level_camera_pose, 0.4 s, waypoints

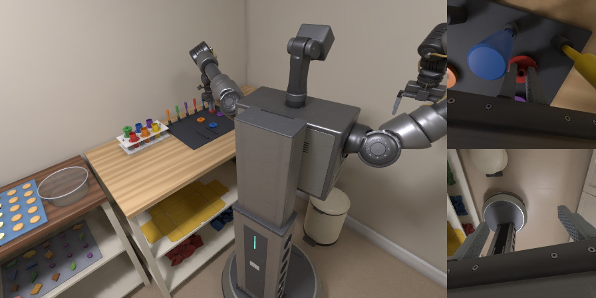R 686 482 811, 0 100 0, 78 0 -63, 110. L -126 723 1450, 0 100 0, 74 0 67, 15. Base. Camera 754, -4 59 81, 100 7 0
R672621453500600500578500437110 L469681612500600500574500567015 B500500500

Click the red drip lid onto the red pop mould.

L468679612500600500574500567009
